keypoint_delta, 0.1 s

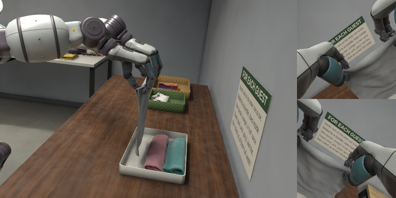R 3 294 938, 30 95 -6, 95 -30 -9, 1, tips 22 49 151, 30 72 154, 6 70 153. L 34 294 1114, 30 95 -6, -92 31 23, 0, tips 22 -50 152, 29 -71 154, 5 -68 154. Base. Camera 1402, 3 33 94, 100 -9 0

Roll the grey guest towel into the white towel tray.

R500500500504498500496501501t501506498i500494498m500498499 L500500500t500492498i500508497m500502499 B500500500
